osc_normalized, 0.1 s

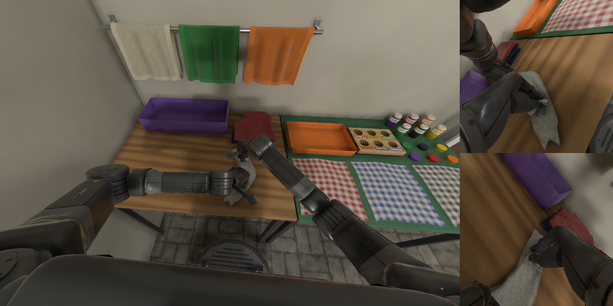R 515 -10 800, 0 0 -100, 92 39 0, 0, tips 17 38 126, 22 52 126, 7 50 127, -13 47 121, -28 49 109. L 366 -13 799, 0 0 -100, -86 51 0, 0, tips 14 -40 126, 23 -51 126, 1 -50 126, -13 -47 122, -28 -49 109. Base. Head 5 52. Camera 73 7 1419, 60 5 -80, 9 -100 0

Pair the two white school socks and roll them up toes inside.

[0.003, 0.001, -0.001, 0.000, 0.000, 0.000, 1.00, -0.002, -0.014, 0.012, 0.003, 0.016, 0.009, 0.001, 0.010, 0.004, 0.000, 0.000, 0.000, -0.007, 0.005, 0.001, -0.004, 0.001, 0.000, 0.000, 0.000, 0.000, 0.99, -0.007, 0.013, 0.007, 0.002, -0.007, 0.005, -0.001, -0.011, -0.002, 0.000, -0.010, 0.000, 0.000, -0.010, 0.000, 0.000, 0.000, 0.000, 0.000, 0.000]
